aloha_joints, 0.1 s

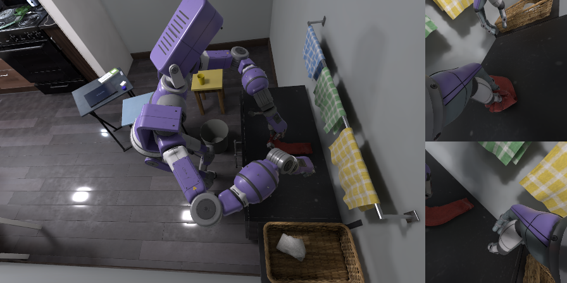R joints 102 65 -79 106 63 -55 33, 559 -256 923, 1 0 -100, 97 25 1, 32, tips 15 23 125, 21 70 125, 4 71 126, -12 71 121. L joints 97 29 -85 104 51 -57 35, 503 -39 860, -1 0 -100, -70 71 0, 0, tips 15 -39 125, 22 -53 126, 5 -51 126, -12 -47 121. Torso joints 408. Base. Camera 338 -596 1750, -14 52 -84, 99 3 -15
[1.693, 0.502, -1.489, 1.816, 0.888, -1.000, 0.618, 0.00, 0.015, -0.039, 0.125, 0.022, -0.053, 0.126, 0.005, -0.051, 0.126, -0.012, -0.047, 0.121, 1.774, 1.132, -1.382, 1.853, 1.101, -0.961, 0.573, 0.33, 0.015, 0.023, 0.125, 0.021, 0.070, 0.125, 0.004, 0.071, 0.126, -0.012, 0.071, 0.121, 0.408, 0.000, 0.000, 0.000]

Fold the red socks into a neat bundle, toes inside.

[1.693, 0.463, -1.479, 1.783, 0.850, -1.031, 0.672, 0.00, 0.022, -0.084, 0.100, 0.019, -0.026, 0.113, 0.005, -0.038, 0.118, -0.012, -0.046, 0.121, 1.773, 1.133, -1.382, 1.855, 1.100, -0.961, 0.574, 0.34, 0.015, 0.023, 0.125, 0.021, 0.070, 0.125, 0.004, 0.071, 0.126, -0.012, 0.071, 0.121, 0.408, 0.000, 0.000, 0.000]
